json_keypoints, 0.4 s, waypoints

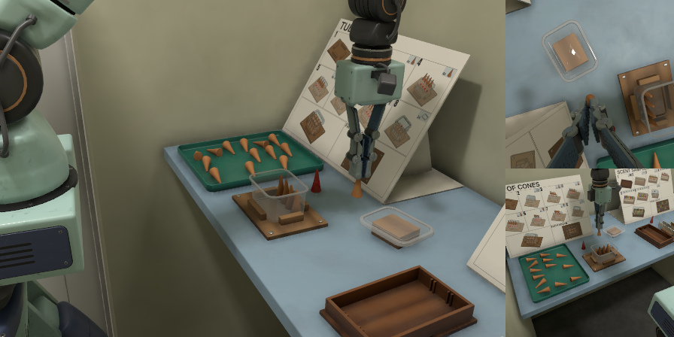R 567 80 89, -2 -2 -100, -100 -7 2, 5. Camera 128 -667 476, 28 86 -42, 95 -31 0
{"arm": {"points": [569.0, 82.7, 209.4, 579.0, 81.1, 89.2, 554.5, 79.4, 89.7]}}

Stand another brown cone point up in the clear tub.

{"arm": {"points": [492.4, 101.3, 247.6, 492.4, 92.5, 127.4, 471.3, 90.7, 129.5]}}
